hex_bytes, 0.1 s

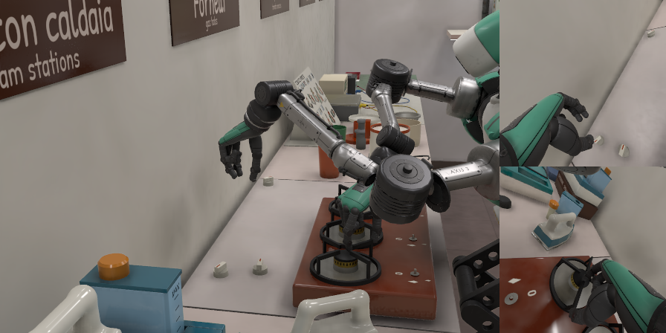R 219 530 1161, 0 100 -1, -85 0 -53, 37, tips 15 11 124, 15 81 125, 6 45 63, -10 43 56, -22 42 51. L -25 411 1283, 0 100 0, 75 0 -66, 33, tips 15 -22 125, 24 -69 126, 6 -70 126, -10 -40 66, -21 -39 60. Base. Camera 644, -1 29 96, 100 3 0

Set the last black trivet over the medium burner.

8028027A48008008009A28007F180080080080080080080080080080080080080078C7D39157F47F27C6BCE800817800800818800800823800800800800800800800800800800
